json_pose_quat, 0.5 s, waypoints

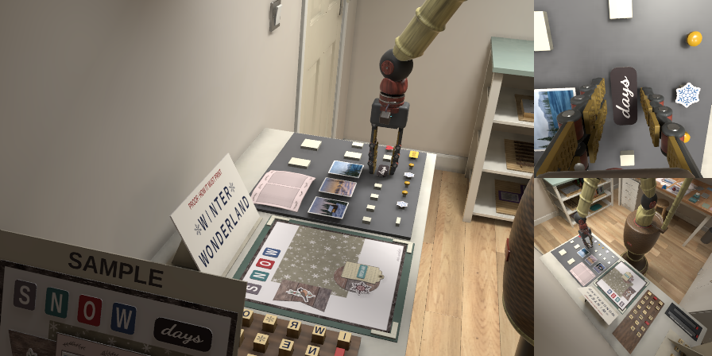R 518 -241 34, -1 0 -100, -100 1 1, 39. Base. Camera 415 1258 729, 24 -86 -45, -96 -29 4
{"arm": {"position": [0.518, -0.241, 0.034], "rotation": [0.001, 0.703, -0.711, -0.003], "gripper": 0.039}, "base": [0.000, 0.000, 0.000]}

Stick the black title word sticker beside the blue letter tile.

{"arm": {"rotation": [0.002, 0.703, -0.711, -0.004], "gripper": 0.025}}
